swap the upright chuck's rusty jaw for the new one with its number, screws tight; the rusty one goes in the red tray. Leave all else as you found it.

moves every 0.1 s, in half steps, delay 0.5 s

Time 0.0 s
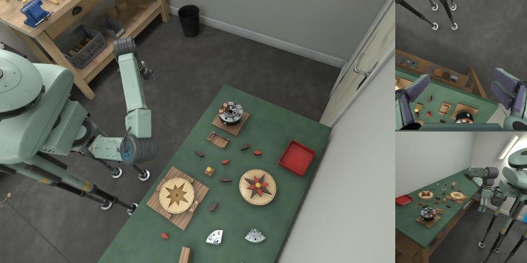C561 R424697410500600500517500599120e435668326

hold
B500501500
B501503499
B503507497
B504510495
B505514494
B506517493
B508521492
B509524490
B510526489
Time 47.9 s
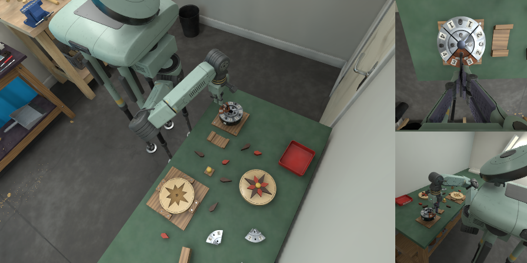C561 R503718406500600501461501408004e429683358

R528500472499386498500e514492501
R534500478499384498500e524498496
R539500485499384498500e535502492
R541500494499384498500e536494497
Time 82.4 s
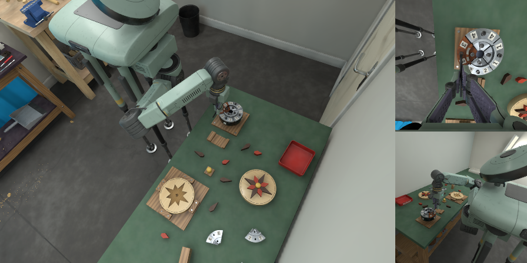C561 R504718395498600500595502469004e426682359

R527500532500386498500e540498498
R520500534500390498500e538506495
R511500532500406498500e529500501
R504500524500430500500e514494501
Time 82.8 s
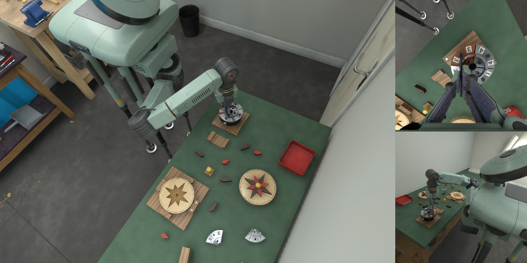C561 R512718396499600499588501548004e436682357

R500496515500460500500e505490503
R500490506e503490505
R500486500e501496502
R503484497e501494502
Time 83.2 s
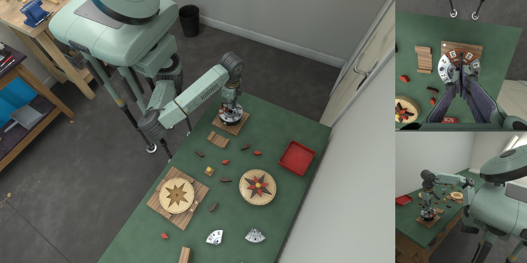C561 R517718402500600499527501596004e444682357

R511490488500508500500
R522496477500520500500
R539500460500534500500
R552500449500544500500
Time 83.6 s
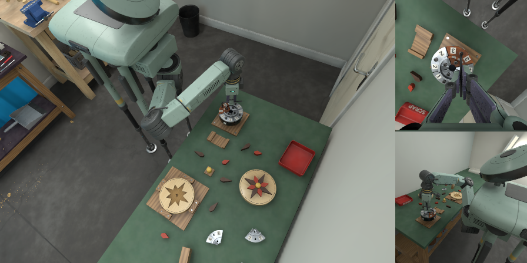C561 R517716405500600499503501600004e445680357

R560500443498550500500
R556500442499552498500e528494505
R543504453499542498500
R531510467499530498500
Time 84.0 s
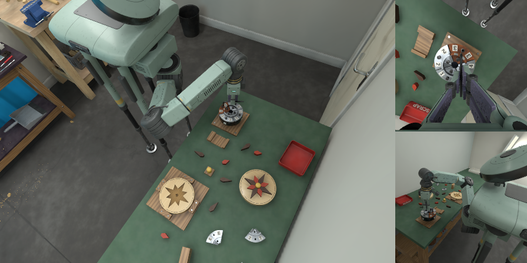C561 R520715401500600500512500599004e446678358

R516512484498516500500
R505510495
hold
hold
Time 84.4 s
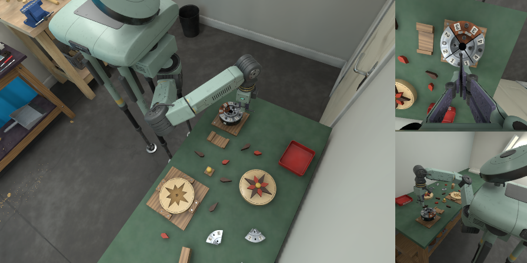C561 R532715390500600500546500589004e451677359

hold
R500502500
R500504500
R500506500
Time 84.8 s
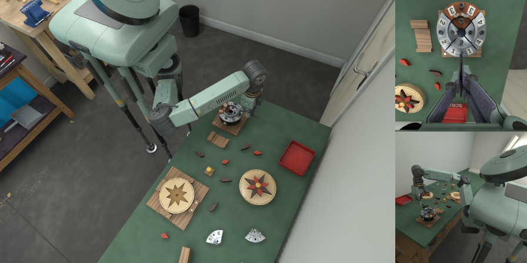C561 R535717387500600499554501584004e452677359

R500506500
R500506500
R500504500
R500504500
hold
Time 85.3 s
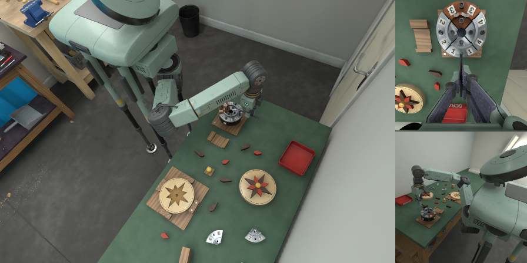C561 R535718387500600499554501584004e452677359

hold
R500500500
R500500500500500500514
hold
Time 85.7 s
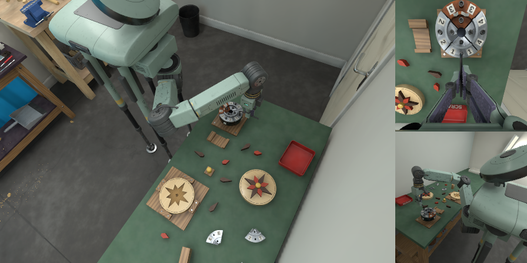C561 R535719387500600499554501584004e452678359

hold
hold
hold
hold
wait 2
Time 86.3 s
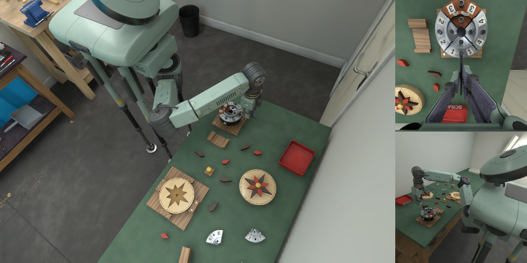C561 R535719387500600499554501584014e452678359

R500498500
R500488500
R500476500
R500470500
R500472502502502500495
R495482503502516500500
R490494506500534500500
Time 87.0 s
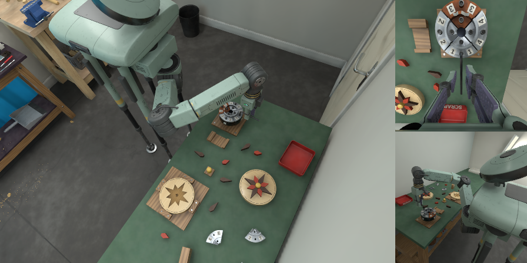C561 R535718387500600499554501584020e452677359

R483500512500562500500
R477500517500586500500e475480508
R473500518500602500500e477496500
R470500519500610500500e475498500
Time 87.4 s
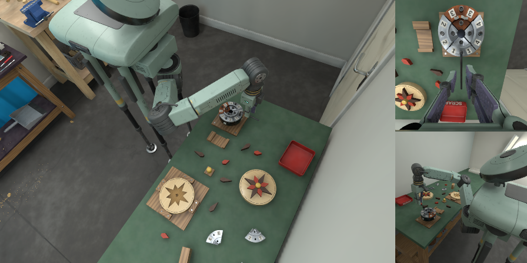C561 R535713387500600500556500583018e452675360

R468500519500610500500e475500500
R468500521500612500500e478504499
R470500521502612499500e475498502
R472500520502610499500e476494504
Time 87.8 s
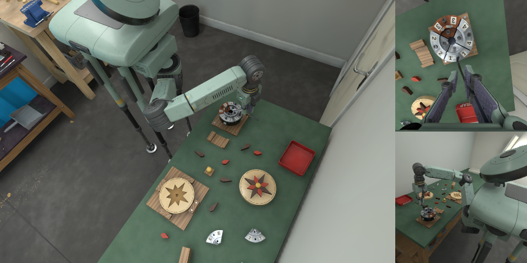C561 R531712390500600499588500547015e447672361

R470500521500614500500e477498502
R470500521502612500500e479498503
R470500519502614500500e476496504
R470500521502612500500e479500503
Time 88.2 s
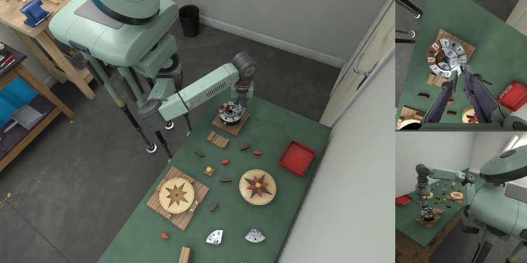C561 R524712394500600499596500470015e442671361

R470500521500610500500e481502501
R470500519500612500500e484506498
R468500519502612500500e479500503
R470502519502610500500e476496506
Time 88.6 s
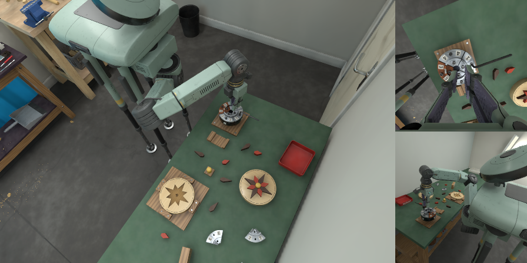C561 R518712398500600500545500411015e437670362

R473504518502600500500e483502504
R477508517502584500500e483500504
R485518511500560500500e492510498
R493526504500530502500e505524487
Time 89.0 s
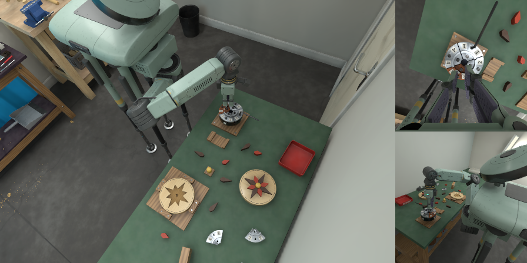C561 R512712402500600499467500406015e432671363

R498534501501512502500e508528484
R500534500e503520488
R500526500500500500500
R500516500
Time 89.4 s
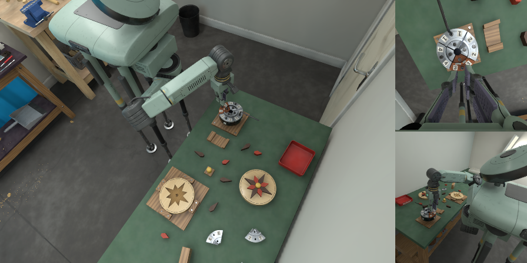C561 R507714406500600500415500447015e429671363

R500508500
hold
hold
R500504500
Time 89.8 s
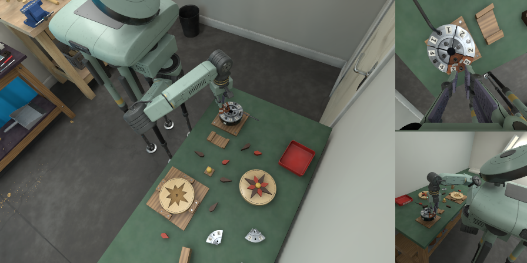C561 R506720406500600500411500454015e430676361

R500510500
R500512500
R500510500
R500506500
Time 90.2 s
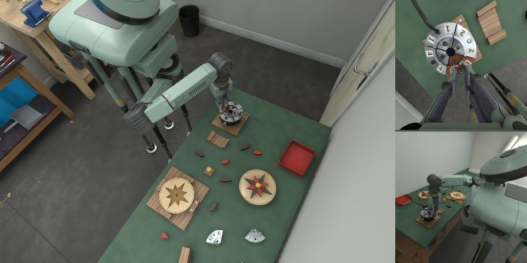C561 R506722406500600500411500454015e430676361

hold
hold
R500500500500500500493
hold
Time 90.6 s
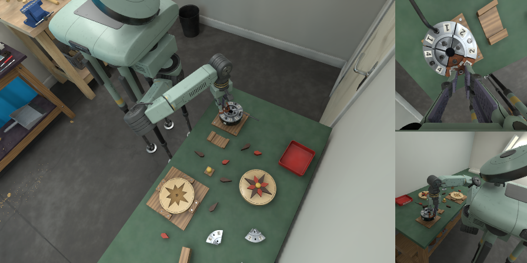C561 R506724406500600500411500454015e430677360

hold
hold
hold
hold
hold
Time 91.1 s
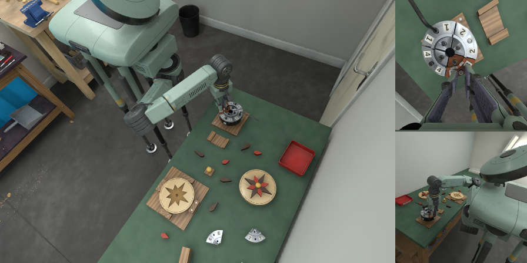C561 R506724406500600500411500454012e430677360

R500496500
R500490500
R500488500
R500488500
R500486500
R499484498
R493480486
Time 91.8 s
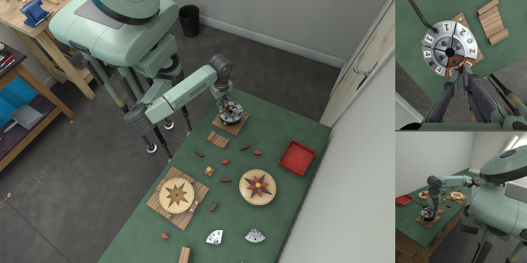C561 R506724406500600500411500454009e430676360

R485478469
R471486443
R460496420
R453502406e421534511
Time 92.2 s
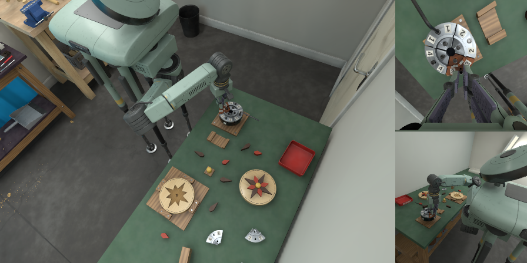C561 R506721406500600500411500454009e429675361

R452508403e415516526
R458520419e421498534
R468538438e441500529
R481560462e464518512
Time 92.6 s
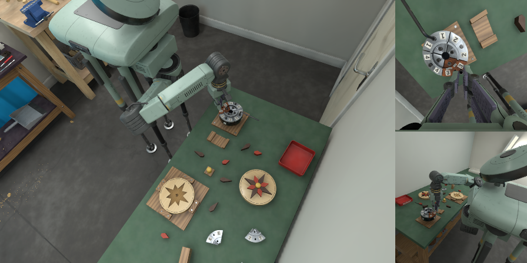C561 R502717398500600500411500454009e420680361

R492574484498500500500
R499570496
R500552500
R500536500
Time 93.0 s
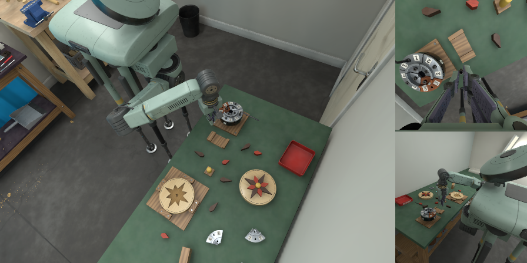C561 R493720380500600501411500454009e405682367

R500520500
R500508500
R500504500
hold
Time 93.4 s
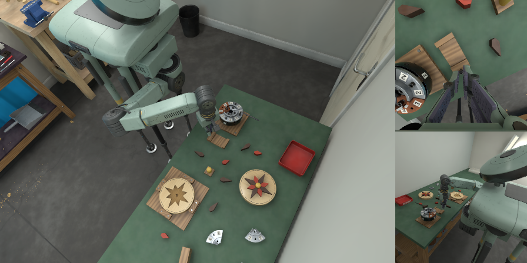C561 R491734376500600500411500454009e402689366

hold
hold
R500500500500500500504
hold
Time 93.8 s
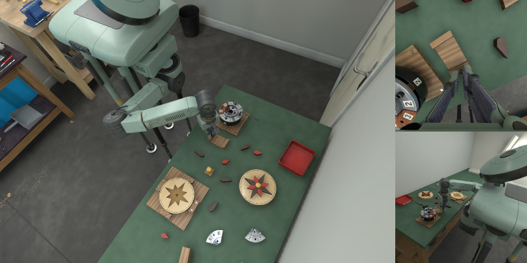C561 R491738376500600500411500454009e402690366

hold
hold
hold
hold
R500498500
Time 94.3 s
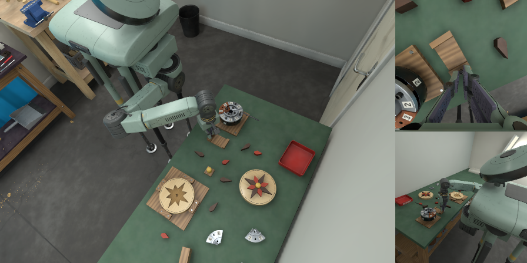C561 R491738376500600500411500454011e402690366

R500496500
R500494500
R500490500
R500478500
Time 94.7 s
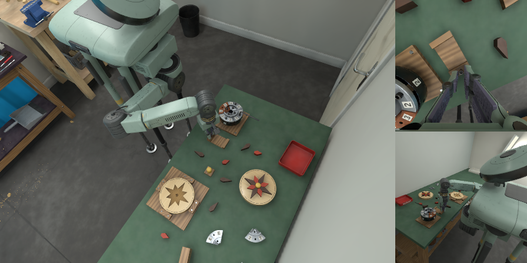C561 R491738376500600500411500454013e402690366

R500462500
R500446500
R500434500
R500438500
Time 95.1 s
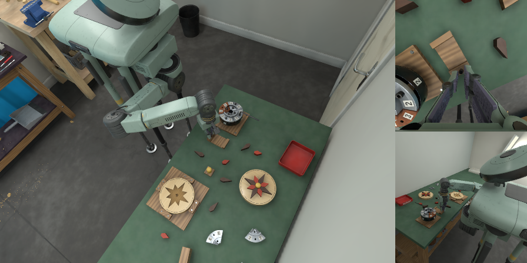C561 R491737376500600500411500454013e402689366

R500454500
R507474506503498503500
R515488516506492508500
R530496536513482514500
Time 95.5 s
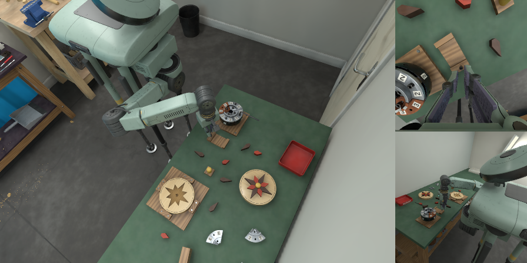C561 R491728376500600500411500454013e403684367

R549498558519472521500
R565498572527464525500
R570498582532462527500e649496463
R565498576533464525500
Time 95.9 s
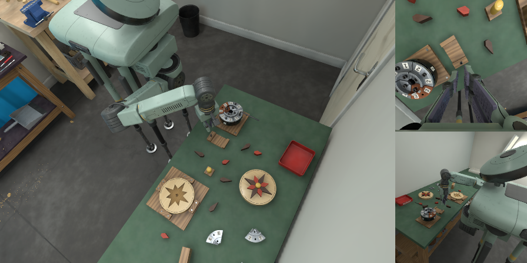C561 R492720377499600501412500453013e406680367

R552502563528470519500
R535506542520480511500
R519508521511492505500
R507510506504498501500
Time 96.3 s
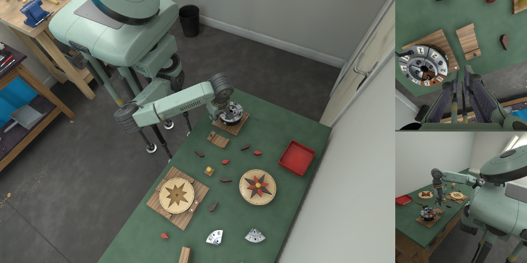C561 R502719389482597514424495435013e431677360

R501508502
hold
R500502500
hold
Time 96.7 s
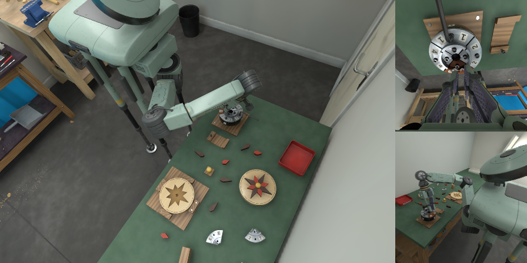C561 R512720401466590526438499422013e448679358

hold
hold
R500502500
R500504500
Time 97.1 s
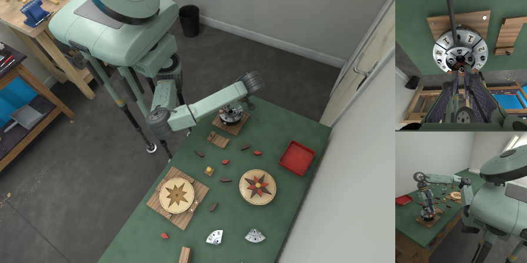C561 R513721401466590527438500421013e449680357

R498508500
R498510500
R499510498
R500508498
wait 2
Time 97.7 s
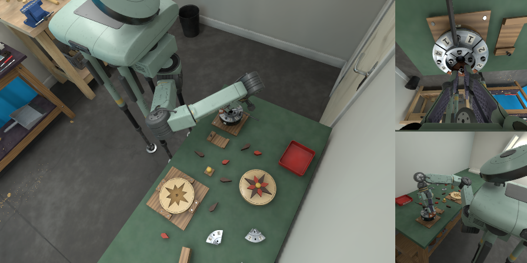C561 R512722401466590527438500421013e448681357

hold
R498502501502500500496
hold
hold
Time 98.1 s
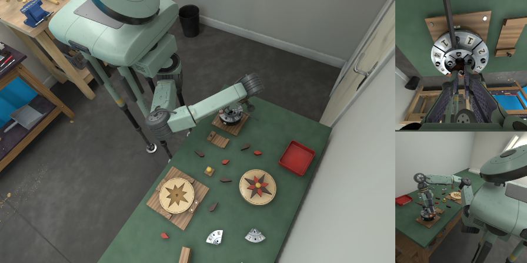C561 R513723401466590527438500422013e448681357

hold
hold
hold
R500496500
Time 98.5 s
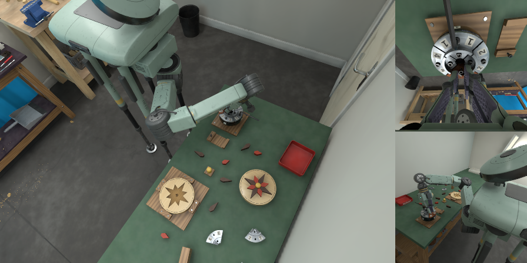C561 R512723401466590528438501421009e448682357

R500492500
R500488500
R500488500
R500486500
R500484498
R497480489
R492478475
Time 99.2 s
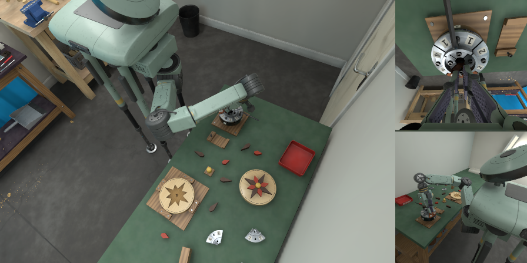C561 R512722401466590528438500421009e448681357

R484484451
R477492426
R470500412e456502501
R468504403e451478513
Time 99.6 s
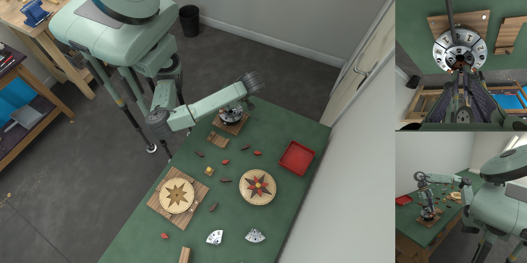C561 R512719401466590528438500422009e448680358

R469510408498500501500e457472516
R473520417e467484510
R481542444e480506499
R488562464
